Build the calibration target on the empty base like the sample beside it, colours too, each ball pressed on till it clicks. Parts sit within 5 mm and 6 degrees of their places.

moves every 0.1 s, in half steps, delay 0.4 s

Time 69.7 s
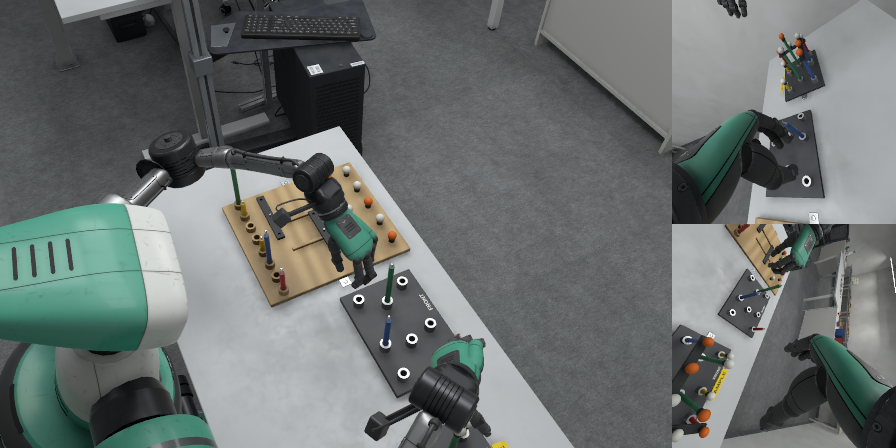C551 R553721350553585496486513598096t515488623i521606624m504606625r487607622l472604602e483698267 L508756430501600498428502570032t515477625i524429626m506430625r490459566l479461560e420734485

L416504571
L417504569
L417504569500502503500
L421506567503502502500
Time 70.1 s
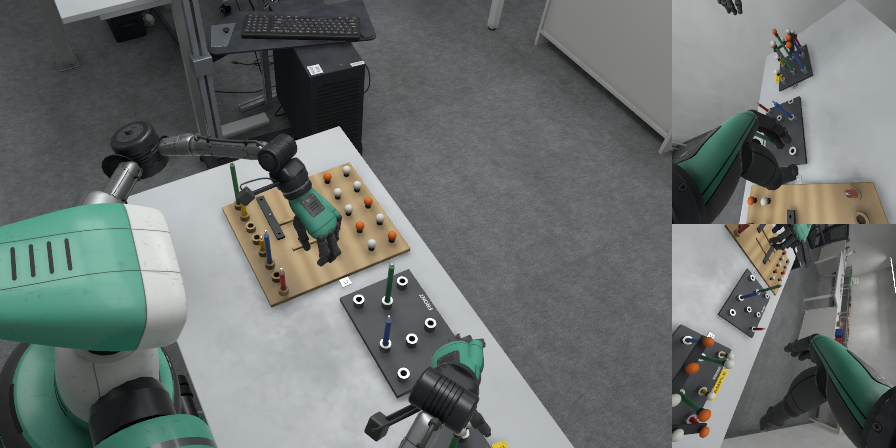C551 R553721350553585496486513598096t515488623i521606624m504606625r487607622l472604602e483697267 L491757444501600499428502569032t515477625i524429626m506430625r490459566l479461560e400733490

L439516552
L466530527
L489532509
hold
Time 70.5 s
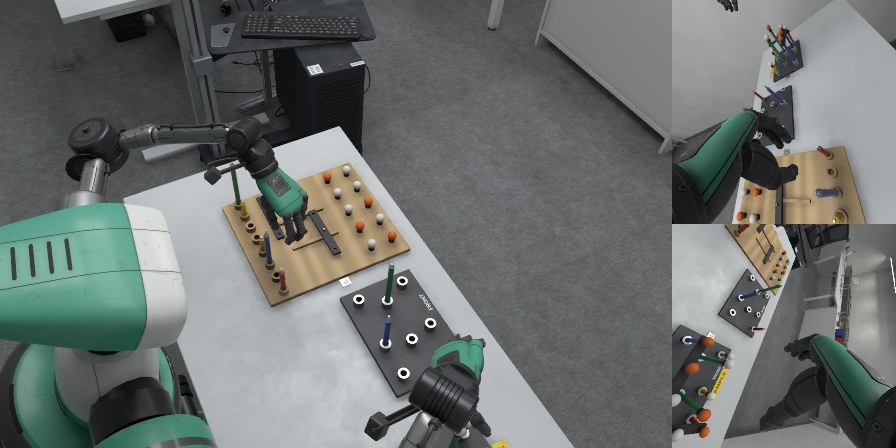C551 R553721350553585496486513598096t515488623i521606624m504606625r487607622l472604602e483697267 L474758458501600500428501570032t515477625i524429626m506430625r490459566l479461560e379731490

L500504500
hold
hold
hold
